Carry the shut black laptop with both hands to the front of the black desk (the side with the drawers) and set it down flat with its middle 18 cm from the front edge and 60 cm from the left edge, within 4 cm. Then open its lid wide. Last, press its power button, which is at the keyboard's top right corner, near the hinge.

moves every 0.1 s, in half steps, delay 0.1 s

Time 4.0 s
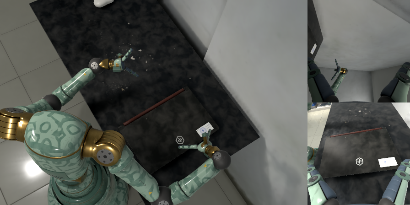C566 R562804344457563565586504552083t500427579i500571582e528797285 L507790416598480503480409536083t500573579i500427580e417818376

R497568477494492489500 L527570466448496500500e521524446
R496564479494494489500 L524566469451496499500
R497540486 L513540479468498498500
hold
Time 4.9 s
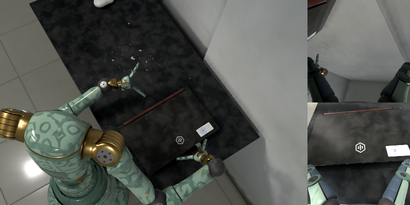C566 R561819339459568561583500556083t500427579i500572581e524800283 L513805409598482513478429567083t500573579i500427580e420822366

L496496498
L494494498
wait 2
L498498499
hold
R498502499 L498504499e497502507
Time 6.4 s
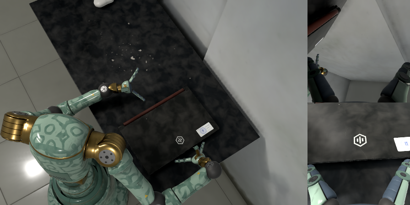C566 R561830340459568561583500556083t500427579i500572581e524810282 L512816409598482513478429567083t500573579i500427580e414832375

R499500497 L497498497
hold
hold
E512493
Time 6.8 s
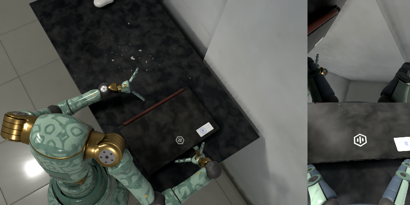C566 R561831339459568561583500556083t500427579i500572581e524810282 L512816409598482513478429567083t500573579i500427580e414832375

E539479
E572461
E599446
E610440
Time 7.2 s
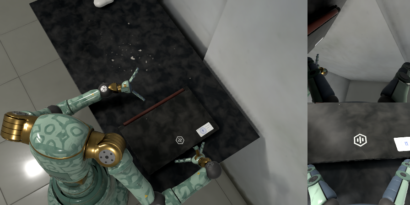C566 R561831339459568561583500556083t500427579i500572581e524810282 L512816409598482513478429567083t500573579i500427580e414832375

E600445
E572461
hold
hold
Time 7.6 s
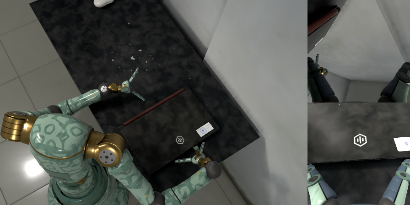C566 R561831339459568561583500556083t500427579i500572581e524810282 L512816409598482513478429567083t500573579i500427580e414832375

hold
hold
hold
hold
R499500498499498498500 L499500498499498503500
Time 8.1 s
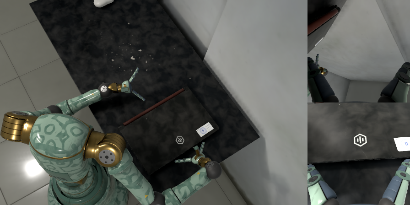C566 R561831339459568561583500556083t500427579i500572581e524810282 L512816409598482513478429567083t500573579i500427580e414832375

R499508498492498495500 L502508492499492506500
R501516497488500491500 L506512482500486507500e474462561
R502522496483500487500 L507522484497482514500e474432594
R503524498480500487500 L501534494493482523500e489426585
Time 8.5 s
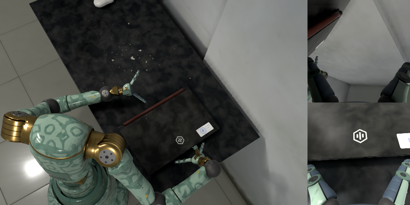C566 R562834339463575554583500556083t500427579i500572581e525808282 L514819407597488522477429566083t500573579i500427580e410824387

R502530499481498488500 L503534498492484526500
R498536501484498489500 L505528497492486526500
R495540503488500491500 L507530496493488523500
R493540507491500494500 L507534493494490520500
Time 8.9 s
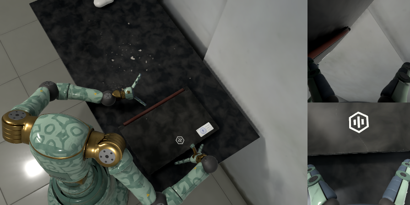C566 R562842339469584544582500557083t500427579i500572581e525808282 L515827407594508532483428568083t500573579i500427580e412813396

R491532508495500496500 L507528489496494512500
R491518508 L506518487
R490508511503500501500 L506508487
R487502513507500503500 L508502486
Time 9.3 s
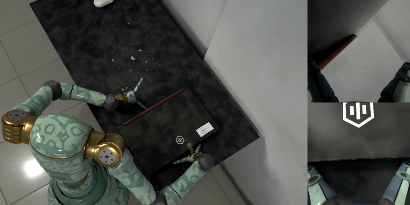C566 R561847342470585543582500557083t500427579i500573580e525810283 L517831405593514535485429569083t500573579i500428581e415813395

R488500515508500505500i500501499 L509502485
R490500514508500505500 L508502483i500497497
R492496510507500503500 L506496487
R494492506507500500500 L507488489i500495495
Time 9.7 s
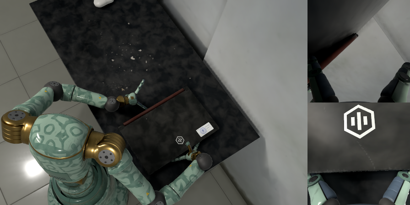C566 R559847344468582547582500557083t500427579i500574579e524811284 L518832403593515535486428568083t500573579i500430583e416813395

R494486506507498496500 L507478489499500498500i500494493
R494478506506496494500 L504466488
R493472507506498494500 L503458486i500496495
R492466505506498494500i500501499 L503456486i500498498
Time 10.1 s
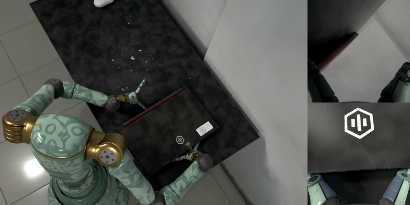C566 R559845344468581550582497557083t500427579i500572581e523811283 L518828403593515535487426566083t500573579i500426578e416810397

R493466504 L504460488
R493468504503498498500 L504462488i500499498
R493474504 L505472490
Ri500501498 L505480490i500499499
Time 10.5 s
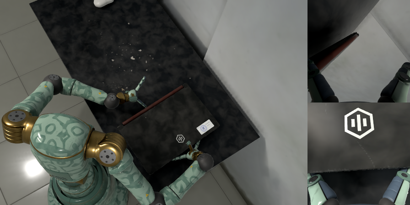C566 R559840344467579551581496558083t500427579i500572581e523810282 L518823403593515534488426566083t500573579i500425577e416806399

hold
Li500500501
Ri500502498
R485490514 L498488497
R473490529 L486488511
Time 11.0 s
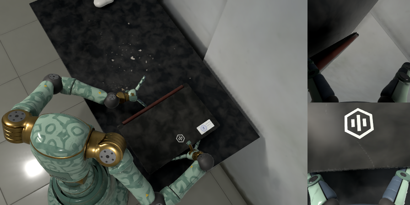C566 R559840344468579551582496558083t500427579i500572580e523810282 L518823403593515534488426566083t500573579i500426578e416806400

R461490540501500494500i500502498 L474488526i500501501
R454492547 L467488534i500501502
R448492553 L463486539491500494500i500502502
R444490558500500496500i500502497 L458486542i500502502
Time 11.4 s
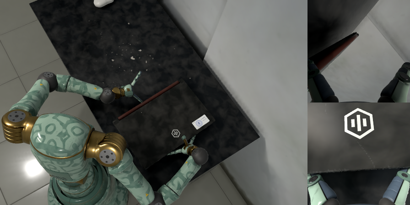C566 R552840352468580551582496557083t500427579i500573580e523812283 L511823411593515534488426566083t500573579i500426578e407805402

R439490561 L454488547
R436490563501500494500 L452488551
R433490567501500494500e516512533 L449488555
R433490570 L449488558
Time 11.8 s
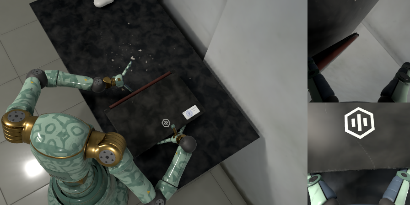C566 R540840364469580551583496556083t500427579i500573580e524814287 L500823424593515534489426566083t500573579i500428581e396803403

R429490572500500496500 L447490559
R429490572 L445488560
R428490570 L444488558i500499499
R430490569501500494500e524514570 L447490559
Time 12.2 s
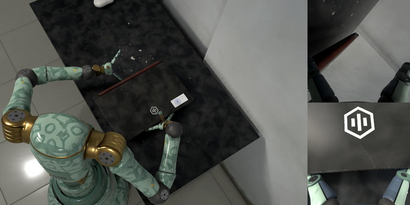C566 R527840379470581551583496555083t500427579i500573580e529816297 L487822439593515534489425566083t500573579i500428580e387803402

R432490568e517518577 L449490558
R433490567e511520583 L449488555
R437490565500500496500e502522583 L450490552
R439492561e493526584 L455492549
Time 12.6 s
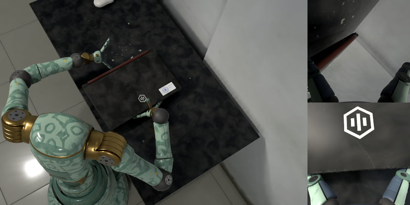C566 R514840393471581551583496555083t500427579i500573580e531821311 L474822453593515534489425566083t500573579i500426579e384804400

R441494557 L460494546
R446498553502502496500i500503496 L464498541i500502502
R452498548 L468498536
R458500542 L474500530
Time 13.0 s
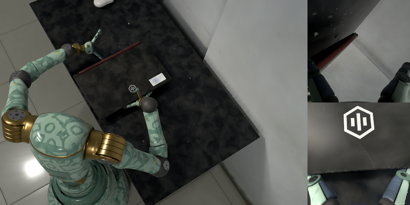C566 R504841403472582550584496554083t500427579i500572580e528825321 L465824463593515534489425566083t500573579i500426579e384804400

R469504529501500497500i500503496 L486504518
R482510513 L499512503
R493510504500500500500i500503495 L507516493
R495508503498500501500i500503495 L510516489
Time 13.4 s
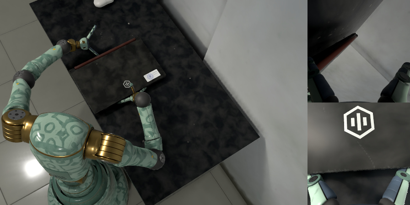C566 R499845408472582550584496553083t500427579i500573580e524827327 L459828469593515534488425566083t500573579i500428580e389806400

R497504499497500502500t500500499i500503495 L507512493
R498498497498502501500 L503506498
R503498493498502501500i500502496 L502500503i500499499
R507500489498502501500t500497497i500502496 L498502508
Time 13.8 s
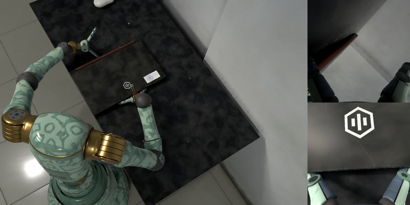C566 R499846408470582549585499553083t500430582i500573579e524827326 L459831469593514533488427567083t500573579i500428581e392807400

R509504488t500496495 L495504510
R505508490t500496495i500500499 L493508507i500499499
R503506493i500500501 L495508503
L496506500500500500500
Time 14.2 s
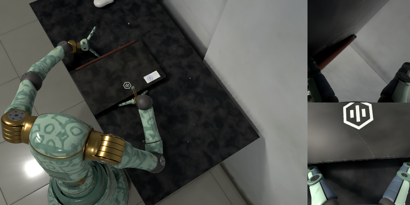C566 R500847406470582549585500552083t500427579i500574579e525827324 L459832471593514533486429569083t500573579i500428581e396806401

Li500498498
hold
Li500497497
Rt500499499
Re517486501 Li500497496
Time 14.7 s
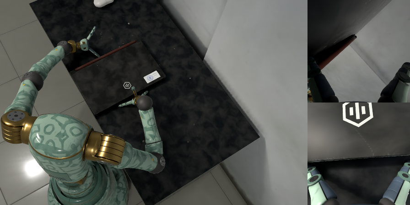C566 R500847406470582549585500552083t500426578i500574579e525827325 L459832471593514533485431571083t500573579i500428581e396806401

Ri500499501e529476501
Li500496495
Rt500500501
hold
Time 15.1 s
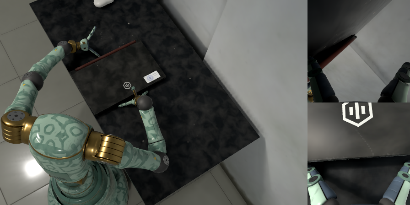C566 R500847406470582549585499552083t500426578i500573579e529824325 L459832471593514533485431570083t500573579i500428581e396806401

Li500495494
hold
Rt500501501i500498502 Li500495494
R500498496502500503500t500513511i500488510 L496486500
R502492492506500506500 L494460501i500495493
R501490490509498506500i500488509 L501444494509496504500i500498497
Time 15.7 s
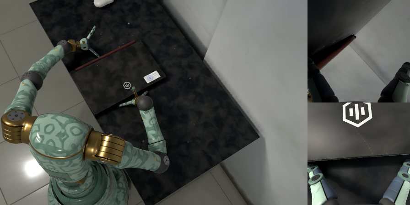C566 R500846405468580551585500552083t500434586i500568584e529823323 L458828472593514533486430570083t500573579i500426579e393805402

R503492489509498504500i500488508 L516450483515486509500i500500501
R505490490509500504500i500488508 L526462474521478515500
R504488488510500505500t500497497i500488508 L531474467525474517500
R503486489510500505500t500489490i500488506 L524488471520480513500
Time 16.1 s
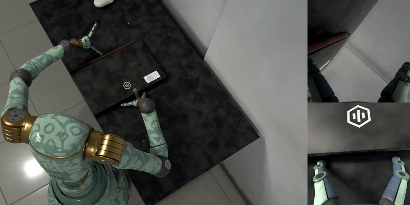C566 R501844403465575555585500553083t500438589i500556593e530822319 L463821468586518548485419557083t500573579i500427580e383801402

R503484489510500505500i500488504 L509504485
R503484489510500505500i500488501 L501512494503498501500i500499499
R503486489510500505500i500494500 L499512498
R498490497509498506500i500495500 L499510498
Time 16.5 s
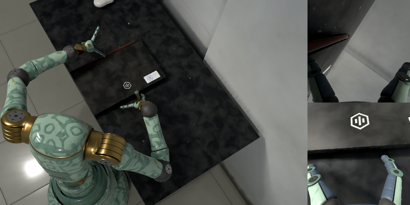C566 R502841401462570561585500553083t500428581i500542597e531821314 L465823466583517552484416553083t500573579i500428581e383802401

R494494506507498503500t500503502i500495501 L499508498
R492496510t500503503 L500510496
R492498510501500502500t500511509i500499500 L501512494i500497497
R494498509t500511509 L505512492i500495494
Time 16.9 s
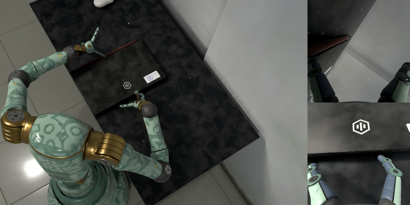C566 R500840403460567563584500554083t500433585i500538597e530822315 L464824466583518552484417553083t500573579i500432585e384803401

R495500508t500509507 L506514491i500493492
R497500507t500511507 L509512492i500491490
R497500507t500516506 L511512491i500489488
Rt500517504 Li500487485
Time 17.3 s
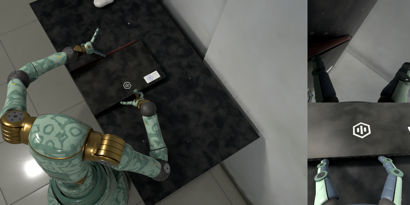C566 R500840404460567563584500554083t500445593i500539596e530823317 L464824465583519552485417554083t500573579i500436588e384803401

Rt500515504i500497501 Li500485482
Rt500508504i500494501 Li500482479
Rt500505503 Li500481477
Li500480475
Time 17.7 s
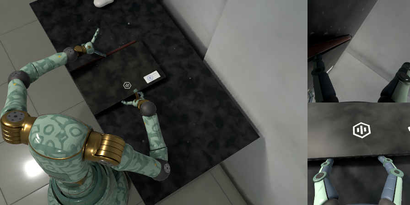C566 R500840404460567562584500554077t500450595i500538596e530823317 L464824465583518552485417553083t500573579i500436589e384803401

R494496506502500496500 Li500479473
R493492507506500491500 Li500479470
R491488508510498486500 Li500478469
R491484508514496482500 Li500478467
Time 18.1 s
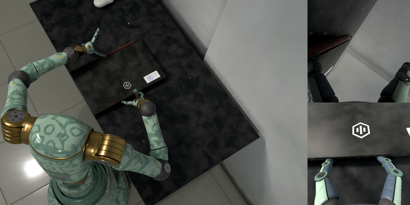C566 R500840404463568564584495554077t500449595i500537597e530823317 L465824466583518552485417553083t500573579i500435587e384803401

R488482507518496479500 Li500478465
R488482507523494476500 Li500478463
R489482505526492474500 L508512490i500478462
R488482503528492473500 Li500478461
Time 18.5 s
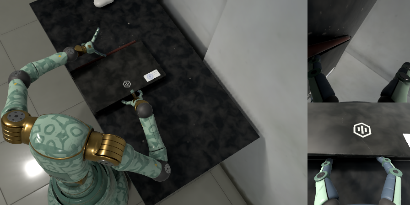C566 R500837405470564571581477554075t500451596i500536597e530823315 L465824466583518553485416553083t500573579i500435587e384803401

R488482503531490474500 Li500478461
R488482503533486473500 L507512489i500478461
R487482501531482474500 Li500477460
R487484501530480477500t500504502 Li500477460
